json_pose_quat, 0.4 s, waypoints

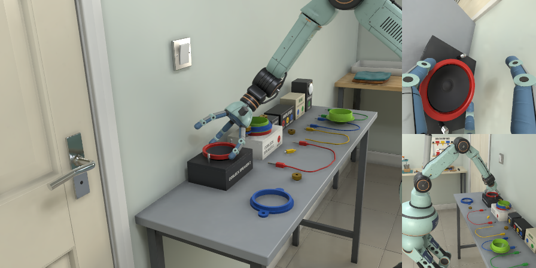R 469 405 117, 16 75 -64, 91 13 38, 132, tips 0 -75 146, 71 41 147, -56 35 147. Base. Camera -485 1140 566, 77 -55 -33, -60 -80 -5
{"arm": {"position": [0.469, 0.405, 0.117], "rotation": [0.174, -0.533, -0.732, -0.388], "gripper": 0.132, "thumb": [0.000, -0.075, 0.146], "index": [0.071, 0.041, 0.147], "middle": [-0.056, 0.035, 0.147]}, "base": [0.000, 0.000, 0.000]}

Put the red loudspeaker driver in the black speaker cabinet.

{"arm": {"position": [0.468, 0.405, 0.110], "rotation": [0.174, -0.534, -0.732, -0.387], "gripper": 0.118, "thumb": [0.000, -0.066, 0.148], "middle": [-0.049, 0.028, 0.148]}}
